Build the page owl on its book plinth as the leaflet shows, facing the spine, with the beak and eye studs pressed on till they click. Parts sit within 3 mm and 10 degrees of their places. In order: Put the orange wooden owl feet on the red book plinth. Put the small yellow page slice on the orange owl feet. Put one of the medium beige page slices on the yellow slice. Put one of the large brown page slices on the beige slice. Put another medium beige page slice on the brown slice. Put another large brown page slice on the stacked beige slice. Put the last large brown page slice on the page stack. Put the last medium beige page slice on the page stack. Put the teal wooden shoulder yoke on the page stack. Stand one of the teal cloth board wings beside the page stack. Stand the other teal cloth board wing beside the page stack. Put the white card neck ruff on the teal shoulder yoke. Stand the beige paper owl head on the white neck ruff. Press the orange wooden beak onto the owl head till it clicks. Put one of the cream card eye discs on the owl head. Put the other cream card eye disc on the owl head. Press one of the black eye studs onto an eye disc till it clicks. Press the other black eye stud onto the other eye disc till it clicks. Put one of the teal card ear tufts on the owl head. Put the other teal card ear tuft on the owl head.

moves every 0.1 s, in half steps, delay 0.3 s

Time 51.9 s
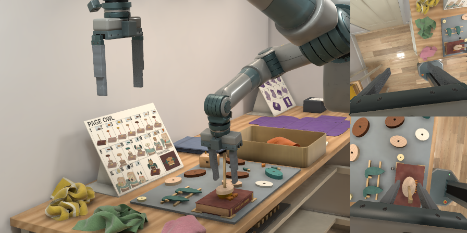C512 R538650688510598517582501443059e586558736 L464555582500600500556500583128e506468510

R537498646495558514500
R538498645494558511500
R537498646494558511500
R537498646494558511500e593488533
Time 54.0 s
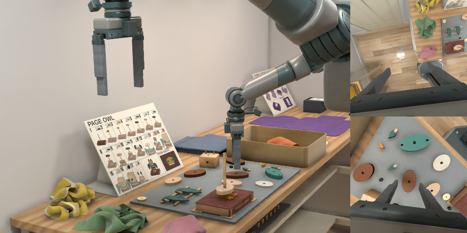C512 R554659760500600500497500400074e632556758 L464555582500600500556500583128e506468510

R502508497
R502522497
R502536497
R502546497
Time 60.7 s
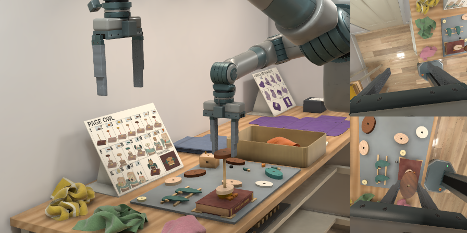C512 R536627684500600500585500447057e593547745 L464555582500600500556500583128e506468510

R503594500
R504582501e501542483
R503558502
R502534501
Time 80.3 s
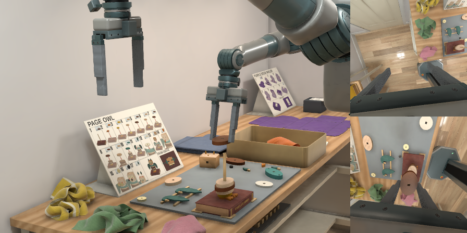C512 R535616686487597480584500446057e607539755 L464555582500600500556500583128e506468510

R503504500
hold
hold
hold
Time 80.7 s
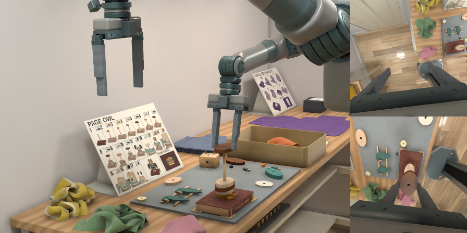C512 R536621683488597479585500447057e606542754 L464555582500600500556500583128e506468510

hold
R503498502
hold
R503498502
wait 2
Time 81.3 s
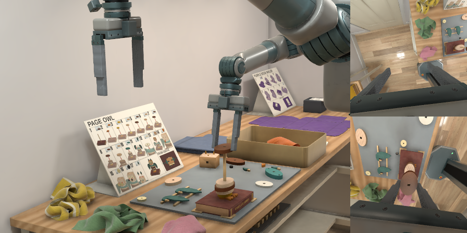C512 R536622683487597479585500447057e606542754 L464555582500600500556500583128e506468509

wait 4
R501498498
R501502498
R501506498
R503510500
R503510500
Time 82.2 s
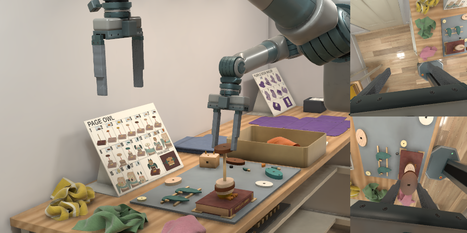C512 R536622683487597479585500447057e606542754 L464555582500600500556500583128e506468510

R504512498
R504512498
R503510500
hold
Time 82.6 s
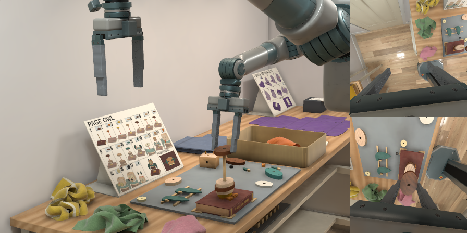C512 R535623683487597479585500447057e606543753 L464555582500600500556500583128e506468510

R504502501
hold
hold
R503498500
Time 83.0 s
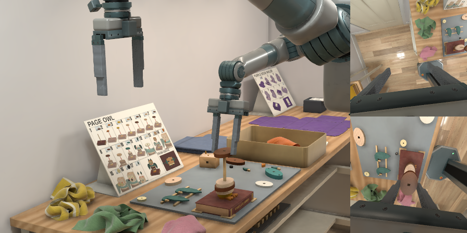C512 R536625683487597479585500447057e606544753 L464555582500600500556500583128e506468510

R503504500
R503516500
R503540500
R502570501
R502592501e495548484
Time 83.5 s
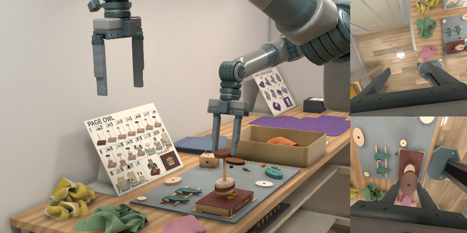C512 R536626683487597479585500447057e606545753 L464555582500600500556500583128e506468510

R503598500502500501500
R503582500
R503554500
R504528501
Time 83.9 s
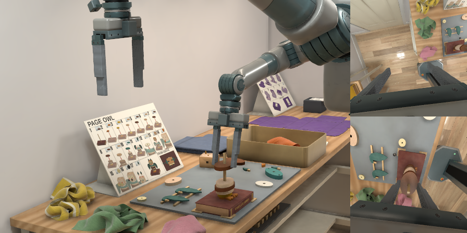C512 R536638683488597479585499447057e606551752 L464555582500600500556500583128e506468510

hold
R503502500500500500500
hold
hold
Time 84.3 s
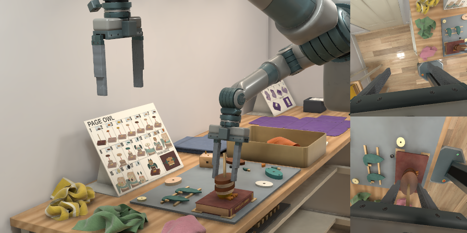C512 R536648683487597480585500447057e606557750 L464555582500600500556500583128e506468510

R502500501500500500510
R502500501500500500508
hold
R503498500
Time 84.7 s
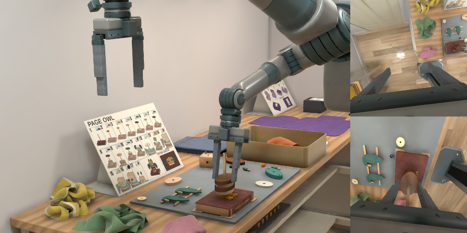C512 R536648683487597480585500447057e606557749 L464555582500600500556500583128e506468510

R503494500
R503480500
R503466500
R503458502
R504460508500498500500
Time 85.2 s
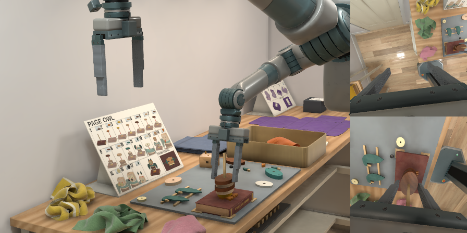C512 R536648683488597480585500447065e606557749 L464555582500600500556500583128e506468510

R508472529503492502500
R512486557506482505500
R522496597512472507500
R524498629515462507500
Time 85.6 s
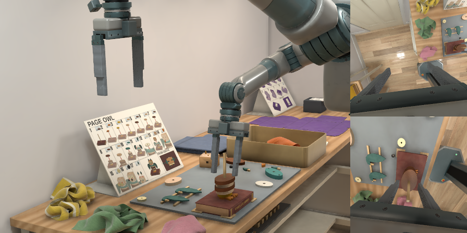C512 R536642683488597480585500447065e606554751 L464555582500600500556500583128e506468510

R530498649520456507500e566458535
R531500657520452507500e566456533
R531500660520452507500
R533500658521452506500
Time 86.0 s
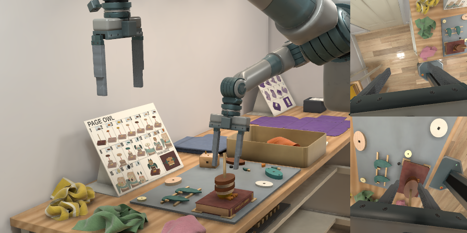C512 R538640697487598484592506460065e613549755 L464555582500600500556500583128e506468510

R531498657521452506500
R531498657520452503509
R530498659520450503500
R530498659522450501500e538480509
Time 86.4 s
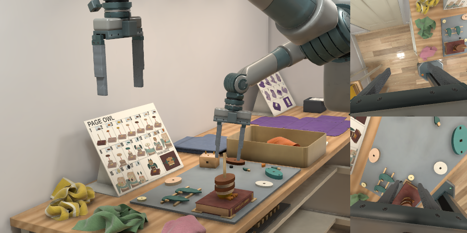C512 R543641724486599491599513489065e625542761 L464555582500600500556500583128e506468509

R531498657522450501500e532482507
R531498657523452500500e524484505
R531498657521452499500
R528504657521452499500
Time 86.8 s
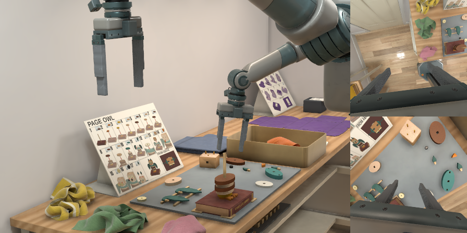C512 R548641752486599498597514520074e635539763 L464555582500600500556500583128e506468509

R529526656520452497500
R530552651521454496500
R527576629520460497500
R522588600517468498500e455558483
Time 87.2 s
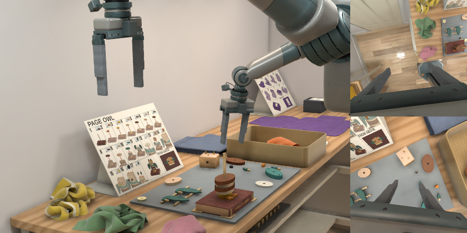C512 R553641779486599506587510548074e639537764 L464555582500600500556500583128e506468509

R512574560511480499500
R505548529
R501524506
hold
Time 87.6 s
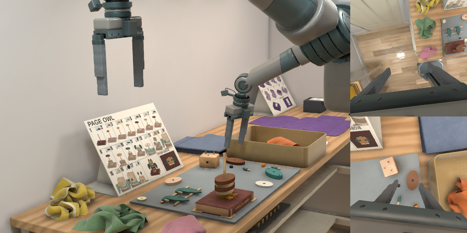C512 R557652803485598512573502568074e635545762 L464555582500600500556500583128e506468509

hold
hold
hold
R501498498
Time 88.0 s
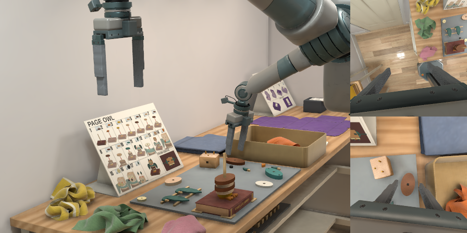C512 R558659807485598514570500572074e632549761 L464555582500600500556500583128e506468509

hold
hold
R501496496
hold
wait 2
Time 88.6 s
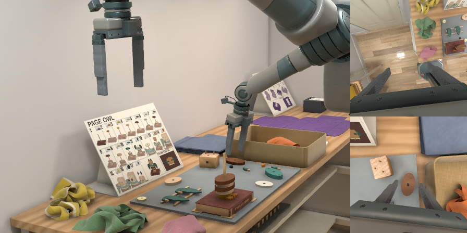C512 R557659806485598515570500571074e632549761 L464555582500600500556500583128e506468509

R501502498
R502508497
R502522497
R502534497
R501544498
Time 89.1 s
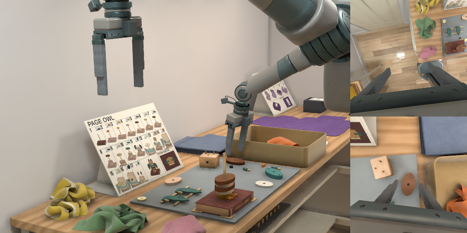C512 R557659806485598515570500571074e632549761 L464555582500600500556500583128e506468509

R501544498
R502534497
R501520498
hold
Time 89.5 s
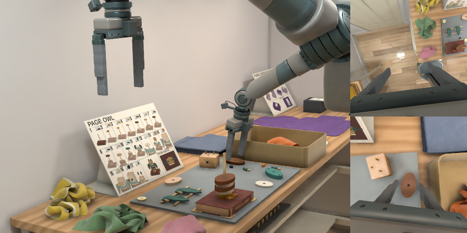C512 R557665806485598515570500571074e630553759 L464555582500600500556500583128e506468509

R501502498500500500460
R501498498500500500460
R501498498500500500460
R501498498500500500490
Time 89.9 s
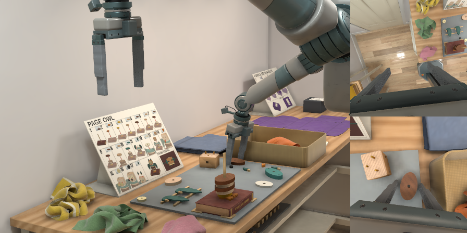C512 R557669806485598515570500571072e628556758 L464555582500600500556500583128e506468509

R501496498500500500490
R502486497500500500490
R502470497
R502446497
R502428491500502500500e517452518
R497428468498510499500
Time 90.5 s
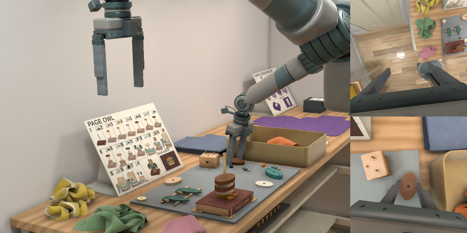C512 R557669806485598514570500571057e628556758 L464555582500600500556500583128e506468509

R491436436498520499500
R483442397496532499500
R480438369496540499500
R477434352494546498500e488458506
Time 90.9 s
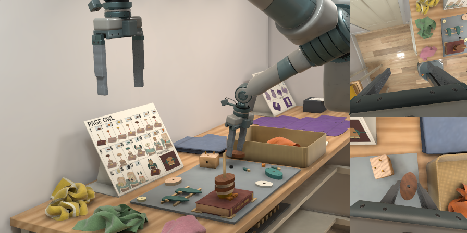C512 R557659804485598515571500570057e632548761 L464555582500600500556500583128e506468509

R475432345495548496500
R473432344495550496500
R475432342497550498500
R475432342497550498500
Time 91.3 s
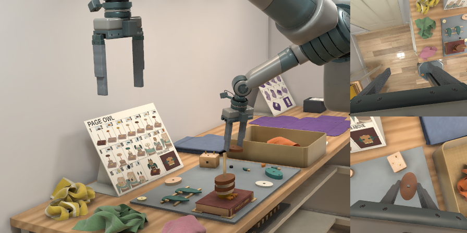C512 R554649785489598516585501553057e635540763 L464555582500600500556500583128e506468510

R476432343498550499500e430478487
R475432342498550499500
R476432343500550497500
R475432342500550497500
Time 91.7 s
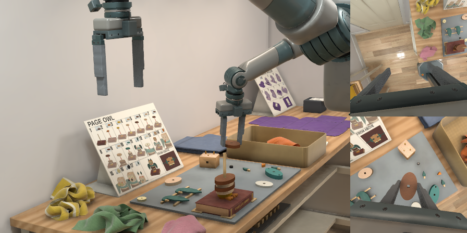C512 R549637758495598517597501526057e629536762 L464555582500600500556500583128e506468510

R475434342500550497500
R476438343501550498500e388488452
R475446345501550498500e381486442
R477464346503550500500
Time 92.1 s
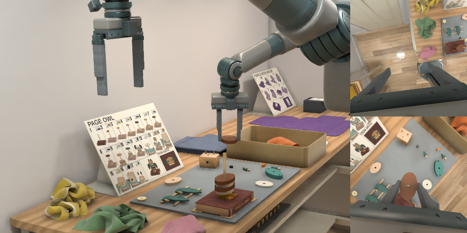C512 R545626731501598518600500497057e615532759 L464555582500600500556500583128e506468510

R479482350503548500500
R483498371503540500500
R487512402501532498500
R492528441501520498500
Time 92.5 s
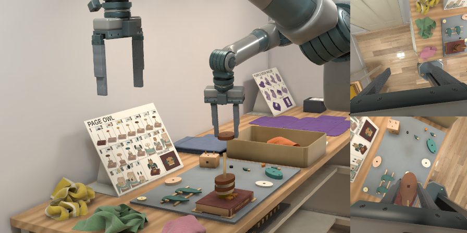C512 R540616704507598518594500467057e595530750 L464555582500600500556500583128e506468510

R498536473500510500500
R503530492
hold
hold
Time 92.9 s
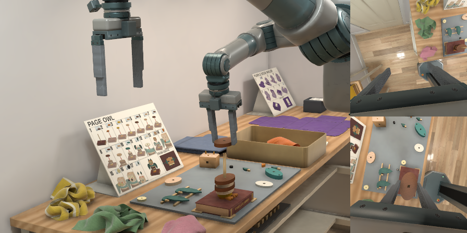C512 R537618685511598518586500448057e581534739 L464555582500600500556500583128e506468510

hold
hold
hold
hold
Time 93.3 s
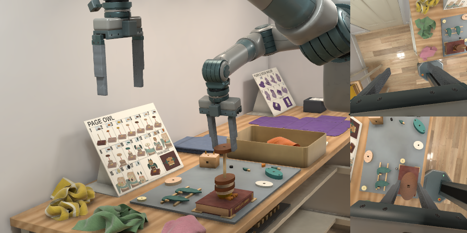C512 R537622685511598518585500447057e580537738 L464555582500600500556500583128e506468510

R504500501
hold
R504500501
hold
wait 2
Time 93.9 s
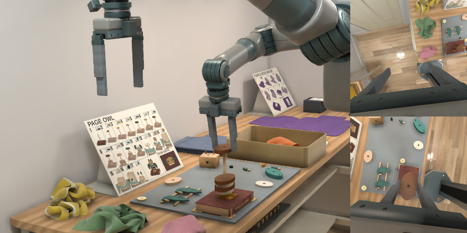C512 R537622684511598518585500447057e581537738 L464555582500600500556500583128e506468510

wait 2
R503500502
R503504502
R503508502
R503512500
R503512500
R503512500
R503508500
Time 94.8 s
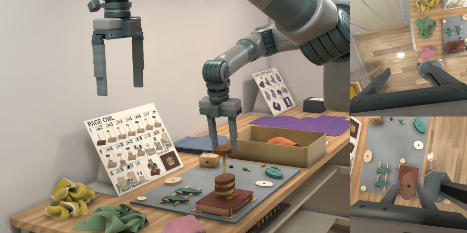C512 R537623685511598518585500447057e581538738 L464555582500600500556500583128e506468510

R503504500
hold
hold
R504508501
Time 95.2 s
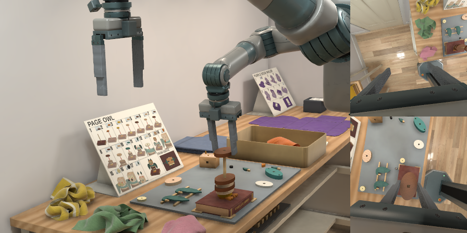C512 R537625685511598518585500447057e581539738 L464555582500600500556500583128e506468510

R504522501
R503550502
R502574501e497540488
R502586501
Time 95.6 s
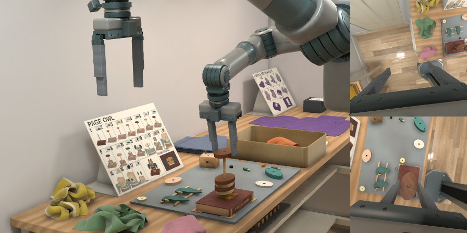C512 R537626685511598518585500447057e581540738 L464555582500600500556500583128e506468510

R503582500500502503500
R503560500
R503536500
hold
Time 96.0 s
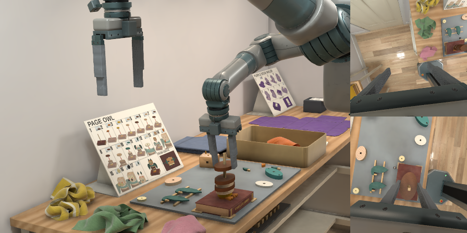C512 R537638685512598518585499447057e581546736 L464555582500600500556500583128e506468510

hold
hold
hold
R503500500500500500510
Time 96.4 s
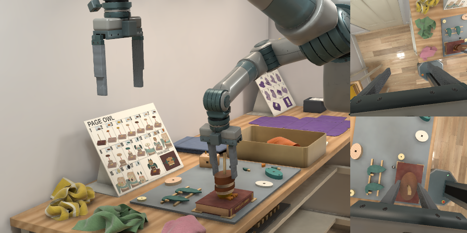C512 R537645685511598518585500447057e581551735 L464555582500600500556500583128e506468510

R503500500500500500508
hold
hold
R504494501
R504488501
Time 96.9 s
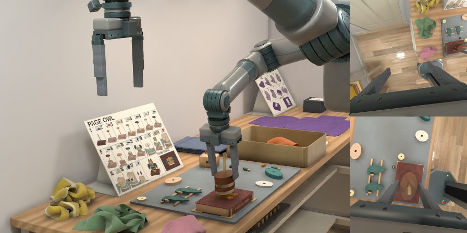C512 R537645685511598518585500447065e581551735 L464555582500600500556500583128e506468510

R502474501
R502460501
R502458501
R503468502500498500500
R501482506500494500500
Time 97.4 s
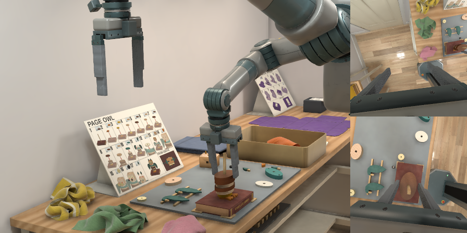C512 R537643685511598518585500447065e581550735 L464555582500600500556500583128e506468510

R497492513499486502500
R493496525499476502500
R492498537498462503500
R491498548498452503500
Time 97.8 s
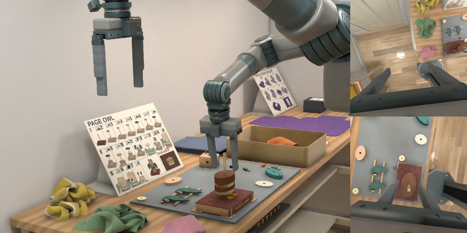C512 R537638685511598518585500448065e581547736 L464555582500600500556500583128e506468510

R492498554498444503500
R489498557499442504500
R485498559501440506500e529472527
R476498565502440504531
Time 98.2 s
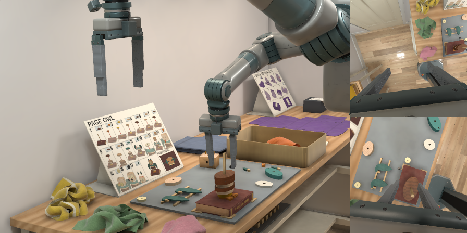C512 R535638690506598518594501465065e584545739 L464555582500600500556500583128e506468510

R465498572505438504500
R448498584505438504500
R431498593506438505500
R415504604506440505500
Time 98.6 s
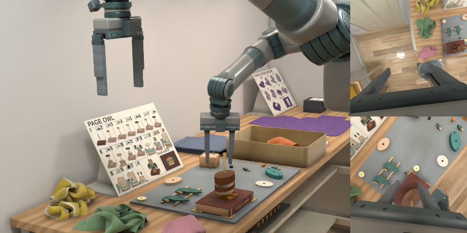C512 R532638700497598519600503500069e590540745 L464555582500600500556500583128e506468510

R402514612509440504500
R396528617511440506500e477510485
R391548616512440504500
R399562609514444505500
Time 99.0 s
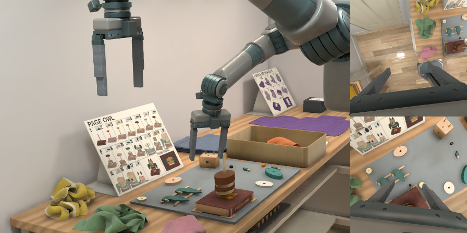C512 R521638716488597519593504536096e593537747 L464555582500600500556500583128e506468509

R413572594512452504500
R437572573511462506500
R458562548506474505500
R478546526505486504500
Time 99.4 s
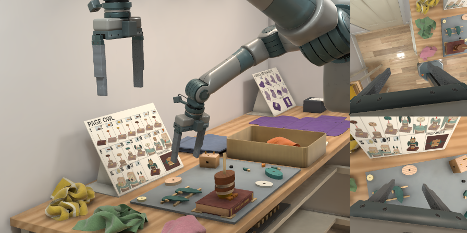C512 R502645736480596519575502567096e588540744 L464555582500600500556500583128e506468509

R492528511503494502500
hold
R501504498
hold
